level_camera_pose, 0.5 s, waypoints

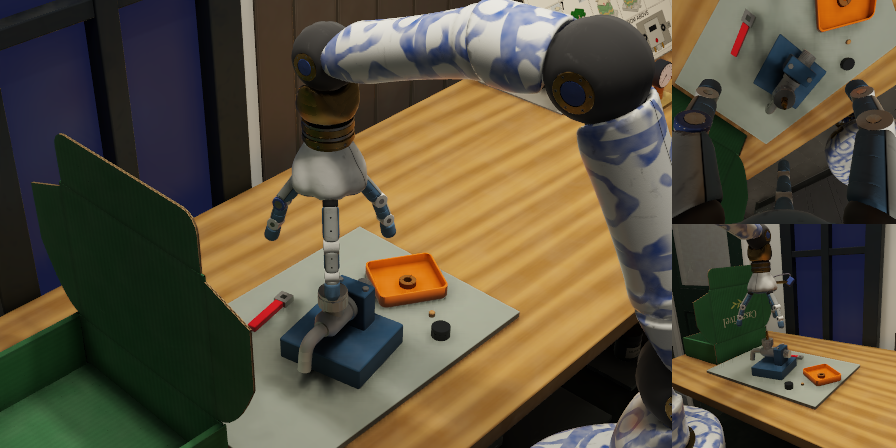R -13 770 1099, 1 100 0, 88 -1 -48, 142, tips 0 -82 147, 70 40 147, -71 40 147. Base. Camera 957, -1 56 83, 100 1 0
R497693525501600500588499452142t500500500i500500500m500500500 B500500500

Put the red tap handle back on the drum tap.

R490694532501600500587499451114t500518499i485491499m516491499
